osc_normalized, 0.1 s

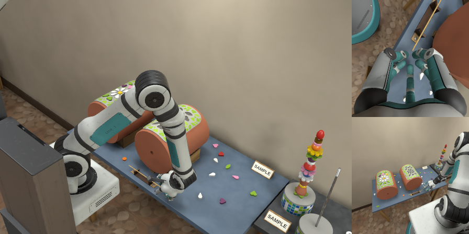R 412 -109 43, 22 54 -81, 96 -27 8, 24, tips 0 -20 147, 19 -6 146, 12 16 147, -12 16 146, -19 -6 146. Base. Camera -465 -842 1298, 62 49 -61, 65 -76 4

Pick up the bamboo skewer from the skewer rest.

[-0.002, 0.021, -0.031, 0.000, 0.000, 0.000, 0.69, 0.000, 0.000, 0.000, 0.000, 0.000, 0.000, 0.000, 0.000, 0.000, 0.000, 0.000, 0.000, 0.000, 0.000, 0.000, 0.000, 0.000, 0.000]
